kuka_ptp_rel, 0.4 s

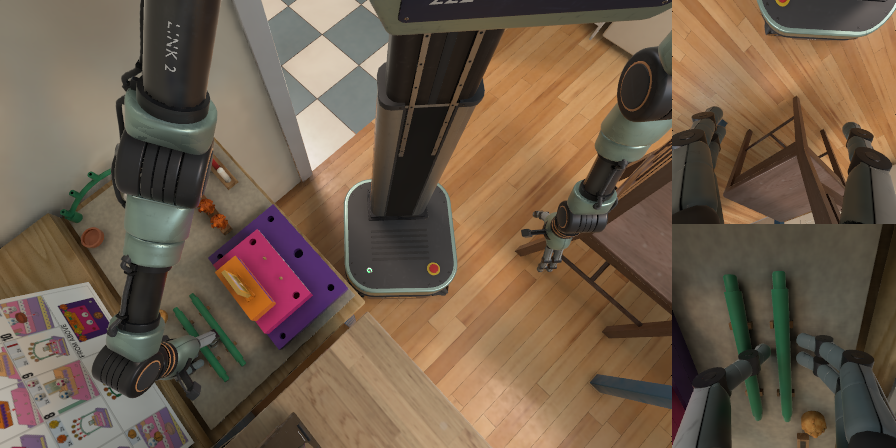R joints 16 27 41 31 -66 25, 411 -489 810, -5 5 -100, 66 -75 -7, 28, tips 0 -23 145, 12 22 146, -12 21 146. L joints -7 6 28 -2 -24 2, 144 333 625, -4 12 -99, -100 1 4, 126, tips 0 75 145, 12 -74 147, -12 -74 147. Torso joints 930. Base. Camera 386 -156 1592, -30 -6 -95, 1 100 -7

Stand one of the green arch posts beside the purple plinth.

R: PTP_REL {A1 0.19, A2 -0.04, A3 -0.32, A4 -0.05, A5 0.10, A6 -0.10}
R: GRIP(20.3)
R: SET_thumb({thumb_x 0.0, thumb_y 4.1, thumb_z 0.0})
R: SET_index({index_x 0.0, index_y -4.1, index_z 0.0})
R: SET_middle({middle_x 0.0, middle_y -5.3, middle_z -0.3})
L: PTP_REL {A1 0.01, A2 0.00, A3 0.02, A4 0.00, A5 -0.05, A6 -0.01}
